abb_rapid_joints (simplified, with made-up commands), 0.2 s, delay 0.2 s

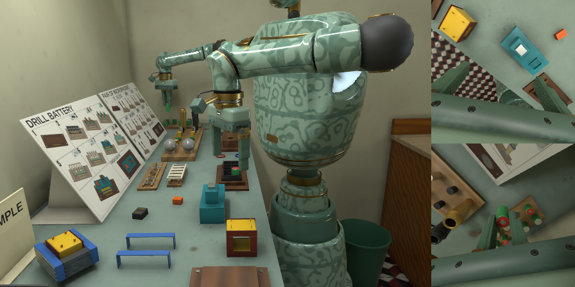R joints 83 104 -86 80 124 -96 -27, 275 -696 949, 0 -1 -100, 53 -85 1, 21. L joints 102 50 -99 113 121 -101 95, 449 219 960, 0 0 -100, 0 -100 0, 110. Torso joints 310. Base. Camera 789 808 1198, -44 -85 -29, -88 47 -3
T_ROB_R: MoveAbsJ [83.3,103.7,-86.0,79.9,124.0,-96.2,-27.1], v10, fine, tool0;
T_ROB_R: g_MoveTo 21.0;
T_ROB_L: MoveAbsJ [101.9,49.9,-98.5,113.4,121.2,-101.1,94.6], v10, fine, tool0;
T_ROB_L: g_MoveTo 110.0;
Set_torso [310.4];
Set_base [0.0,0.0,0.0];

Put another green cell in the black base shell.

T_ROB_R: MoveAbsJ [84.3,104.3,-86.0,100.5,120.6,-96.2,-10.5], v500, fine, tool0;
T_ROB_R: g_MoveTo 0.0;
T_ROB_L: MoveAbsJ [101.7,49.9,-98.5,113.3,121.1,-101.0,94.5], v10, fine, tool0;
Set_base [0.0,-0.2,0.0];
